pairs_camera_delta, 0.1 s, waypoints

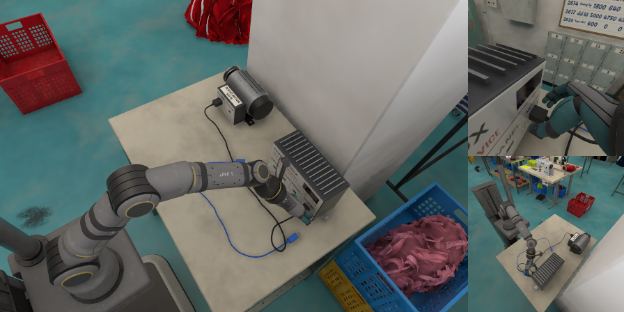R 199 152 933, 43 21 88, 54 72 -44, 44, tips 13 11 104, 18 67 105, 3 68 105. Base. Camera 925, 3 -54 -84

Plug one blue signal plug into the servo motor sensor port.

position x=-45 y=+6 z=-46 grip=-1 thumb thumb_x=+0 thumb_y=+0 thumb_z=+0 index index_x=+0 index_y=+0 index_z=+0 middle middle_x=+0 middle_y=+0 middle_z=+0 | base forward=+0 left=-1 turn_left=+0.0
